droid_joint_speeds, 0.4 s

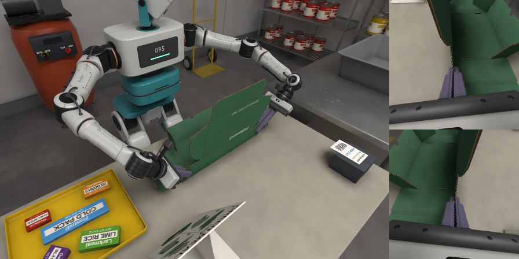R joints 86 42 -102 61 -40 70 -80, 561 -184 47, -5 69 -72, 99 -5 -12, 2. L joints 81 42 -92 51 -45 80 -85, 568 225 46, -7 -69 -72, -99 -2 12, 2. Torso joints 283. Base. Camera 999 -524 734, -58 49 -65, 64 76 1

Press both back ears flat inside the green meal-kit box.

[0.07, 0.23, -0.07, 0.45, -0.11, -0.37, 0.38, 1.00, 0.10, 0.63, -0.14, 1.23, -0.30, -0.94, 1.06, 1.00, 0.000, 0.000, 0.000, 0.000]
